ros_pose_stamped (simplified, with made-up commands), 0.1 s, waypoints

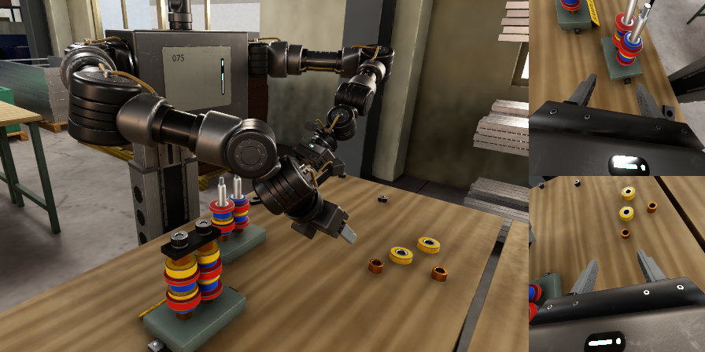R 643 -37 151, -1 74 -67, 100 1 0, 69. L 419 70 152, -19 -72 -67, -96 26 -1, 70. Base. Camera 1010 -574 518, -67 64 -37, 68 73 2
right_pose: {position: {x: 0.6434, y: -0.0372, z: 0.1511}, orientation: {x: -0.642, y: -0.651, z: -0.284, w: 0.290}}
right_gripper: {position: 0.0692}
left_pose: {position: {x: 0.4192, y: 0.0701, z: 0.1518}, orientation: {x: 0.554, y: -0.726, z: 0.250, w: 0.322}}
left_gripper: {position: 0.0700}
base: {forward: 0.0000, left: 0.0000, turn_left: 0.000}

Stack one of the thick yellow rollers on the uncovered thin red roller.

right_pose: {position: {x: 0.6711, y: 0.1045, z: 0.1047}, orientation: {x: -0.756, y: -0.513, z: -0.336, w: 0.229}}
left_pose: {position: {x: 0.4936, y: 0.1994, z: 0.1361}, orientation: {x: 0.554, y: -0.727, z: 0.249, w: 0.322}}
